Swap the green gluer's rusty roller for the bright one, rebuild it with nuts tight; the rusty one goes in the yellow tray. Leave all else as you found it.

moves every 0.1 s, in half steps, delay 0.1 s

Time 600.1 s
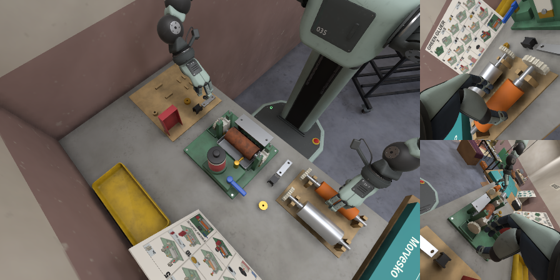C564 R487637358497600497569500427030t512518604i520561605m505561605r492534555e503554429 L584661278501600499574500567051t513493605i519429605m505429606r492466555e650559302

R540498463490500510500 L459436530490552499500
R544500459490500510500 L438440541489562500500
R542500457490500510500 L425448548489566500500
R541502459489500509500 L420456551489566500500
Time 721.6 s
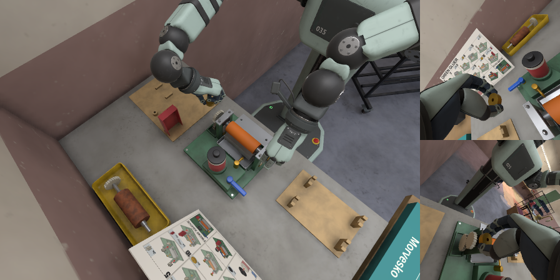C564 R493631344500600500596500526019t513523604i520554605m506556605r492536547e506574397 L529627298500600500553500585019t513479604i520448605m506447606r492464547e601541329

R527522471500472500500 L498548523501458499500
R515520490499486501500 L502532510500478500500
R506516500 L503518506
R504510504 L504510504
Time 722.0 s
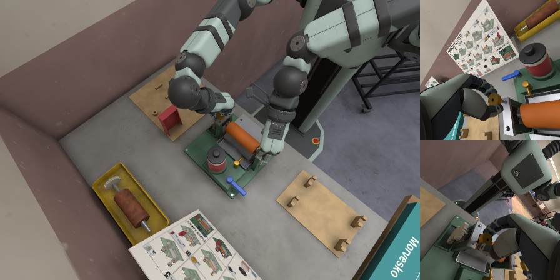C564 R499636336500600500588500547019t513523604i520554605m506556605r492536547e512583387 L528638305500600500523500597019t513479604i520448605m506447606r492464547e587547336

R504506504 L503506503i498506498m499511495
Rt502516496i499492498
hold
hold
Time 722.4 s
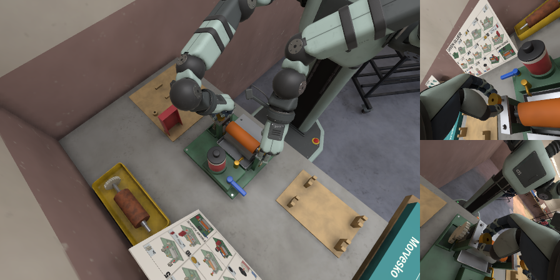C564 R499637336500600500588500547019t513523604i520554605m506556605r492536547e512584387 L528639305500600500523500597019t513479604i520447605m506447606r492464547e586548335

L501498501
hold
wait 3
R504500504
hold
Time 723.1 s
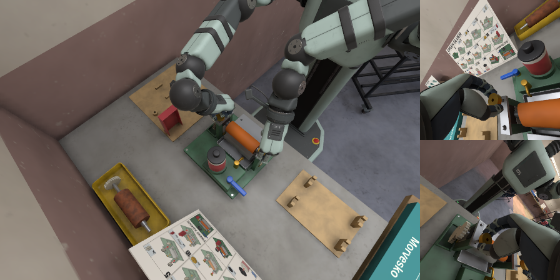C564 R499637336500600500588500547019t513523604i520554605m506556605r492536547e512584387 L528639305500600500523500597019t513479604i520447605m506447606r492464547e586548335

hold
hold
R502500507 L501500499
R500502508 L497502497t500483495
R499504507 L497504497
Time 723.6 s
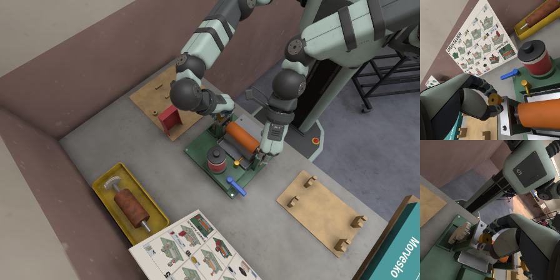C564 R499638337500600500588500547019t513523604i520554605m506556605r492536547e512583388 L528639304500600500523500597019t513479604i520447605m506447606r492464547e586548335

R500506506500498500500 L500506500
R502508504 L501508501
R503508503 L501510501
R503508503 L501510501
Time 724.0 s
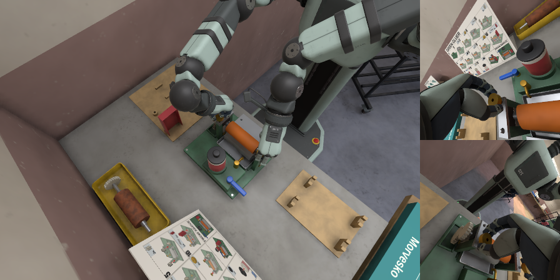C564 R498640337500600500588500548019t513523604i520554605m506556605r492536547e512584388 L527642304500600500523500597019t513479604i520447605m506447605r492464547e585550335

R504510504 L501508501
R504510504 L501506501
R504510504t503517495 L503502503
Li500505499m499511495
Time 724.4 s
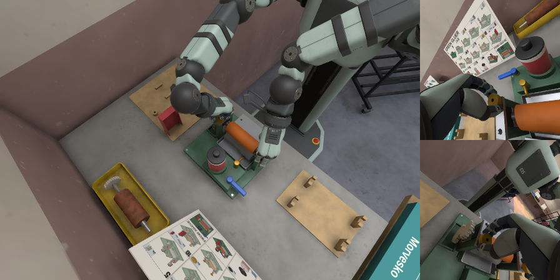C564 R498642337500600500588500548019t513523605i520553605m506555605r492536547e511585387 L527643304500600500523500597019t513479604i519448605m506447605r492464547e584550335

R504504504
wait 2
R504502501500518500500 L502498504500516500500
R504500501500538500500 L503496506500536500500
R503500503500564500500 L503496506501564501500e549486453
